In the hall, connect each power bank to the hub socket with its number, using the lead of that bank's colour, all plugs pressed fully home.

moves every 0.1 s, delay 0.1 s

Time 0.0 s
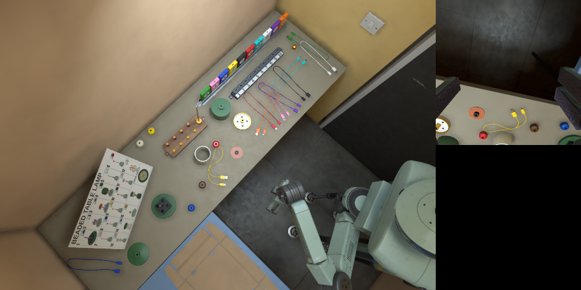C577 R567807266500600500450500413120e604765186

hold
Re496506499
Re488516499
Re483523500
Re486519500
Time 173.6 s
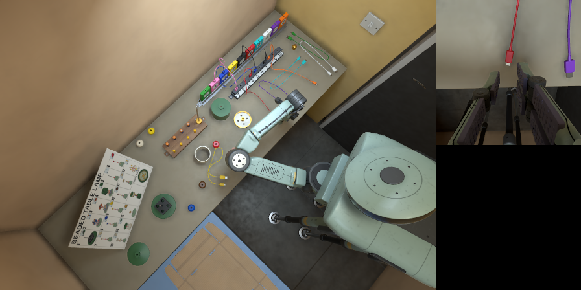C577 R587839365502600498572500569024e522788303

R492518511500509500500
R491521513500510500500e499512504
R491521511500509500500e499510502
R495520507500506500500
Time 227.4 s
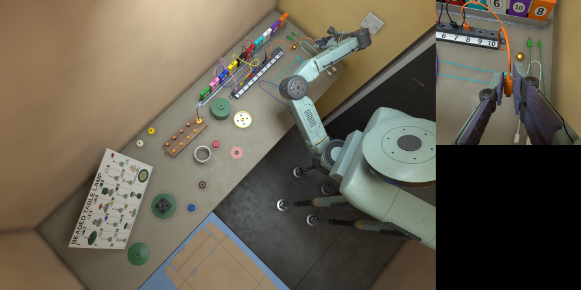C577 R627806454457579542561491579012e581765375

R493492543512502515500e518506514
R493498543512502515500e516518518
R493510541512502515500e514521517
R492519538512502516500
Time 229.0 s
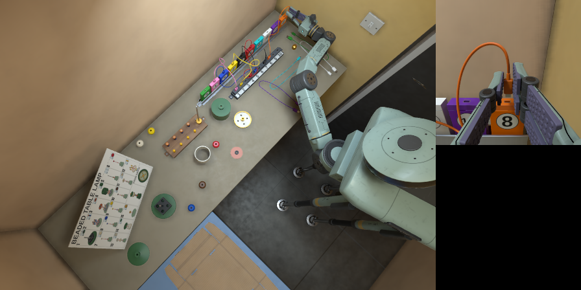C577 R598821510428503570570500572012e599791392

R497506502
hold
hold
hold
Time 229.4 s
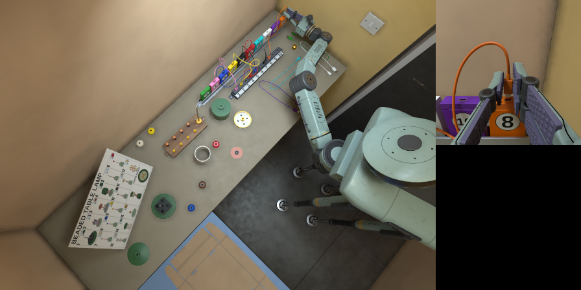C577 R597823510429504570570500572012e599792392

hold
R500501501
R500502501500500501500
R500504500
R500506500
R499505500
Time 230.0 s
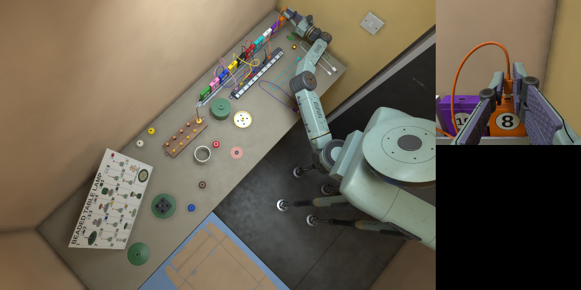C577 R597825511429503570570500572012e600794393

R499504500
R500507500
R500511500499500498500
R500514500498500498500
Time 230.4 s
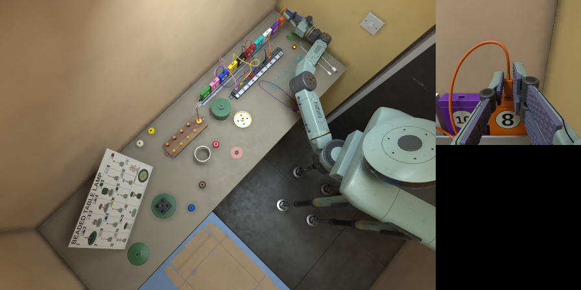C577 R597825511428502570570500572012e600795393

R500518500497500498500
R500522500496500497500
R500524500
R500525501
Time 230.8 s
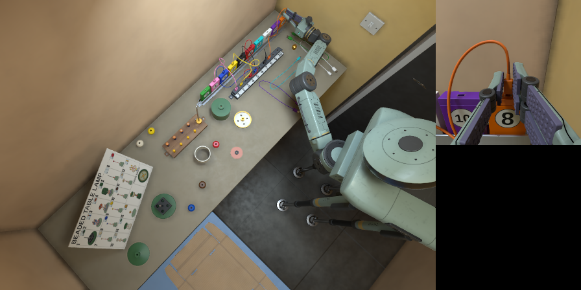C577 R597826511428502570570499572012e600796393

hold
hold
hold
R500525500495500496500
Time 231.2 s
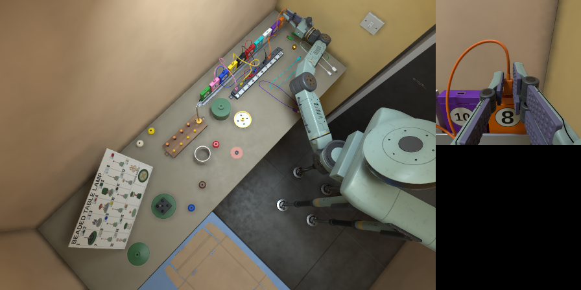C577 R597827511428501570570499572012e600796393

R500527500
hold
R500527501
R500527501494500496500
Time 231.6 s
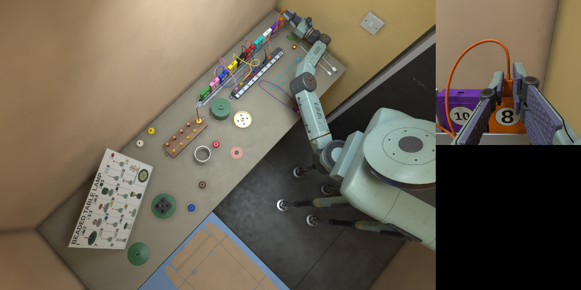C577 R597827511428501570569499572012e600797393

hold
hold
R500514500496501498500e499496500
R500502500497501499500
R500499500498500500500
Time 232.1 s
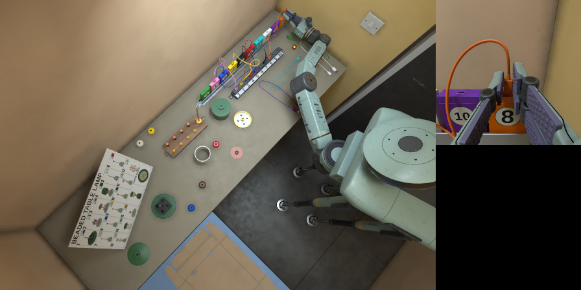C577 R597827511428502570570499572012e601796393

hold
hold
hold
R500499500500500500512
hold
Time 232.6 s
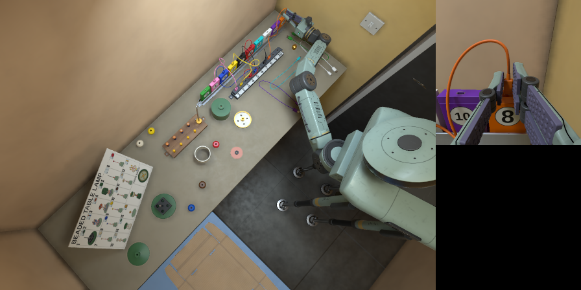C577 R597827511428503570570500572012e600794393

hold
R500501500499500500500
R502501499
R510498491
